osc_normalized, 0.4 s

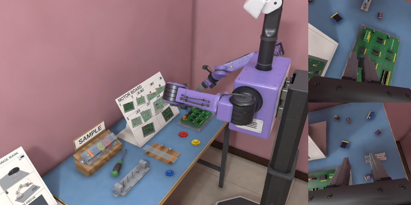R 471 -360 127, 64 -6 -77, -9 -100 0, 45. L 473 -171 86, 6 -59 -80, -99 -10 0, 15. Base. Camera -113 1157 987, 46 -73 -51, -86 -51 -4

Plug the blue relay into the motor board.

[0.001, -0.002, -0.002, 0.000, 0.000, 0.000, 0.04, -0.012, -0.137, -0.123, 0.004, 0.008, -0.164, 0.84, 0.000, 0.000, 0.000]
